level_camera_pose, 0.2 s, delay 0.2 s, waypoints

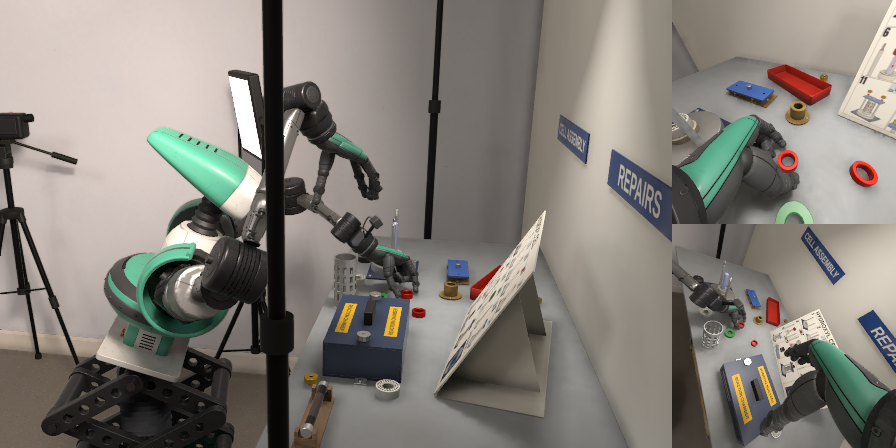R 16 297 1236, 0 100 -1, 86 0 51, 96, tips 15 -12 123, 21 106 124, 4 106 125, -13 107 122, -28 104 102. L 187 611 1524, 33 82 -46, -81 0 -58, 28, tips 15 -17 124, 15 -76 125, 6 -44 74, -10 -40 66, -22 -39 59. Base. Camera 629, 0 28 96, 100 -1 0
R504574559500600499586500551096t500500500i500500500m500500500r500500500l500500500 L547653631533582454419500442028t500500500i500500500m500500500r500500500l500500500 B500500500

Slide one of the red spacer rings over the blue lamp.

R504574559500600499586500550096 L547654631533582454419500441016t500492500i500509500r500500499
